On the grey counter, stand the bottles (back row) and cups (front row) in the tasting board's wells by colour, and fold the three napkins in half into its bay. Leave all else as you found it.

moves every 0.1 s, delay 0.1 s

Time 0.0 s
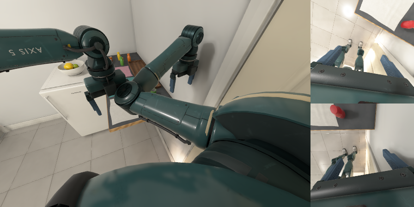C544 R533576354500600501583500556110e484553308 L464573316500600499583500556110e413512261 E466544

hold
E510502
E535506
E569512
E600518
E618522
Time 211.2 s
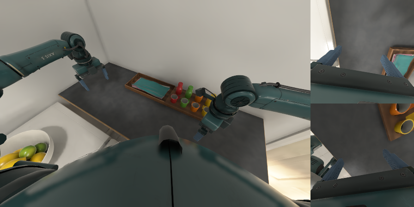C551 R552601292500600500571500570110e623550270 L421598359500600500564500577110e388543292 E506552

done
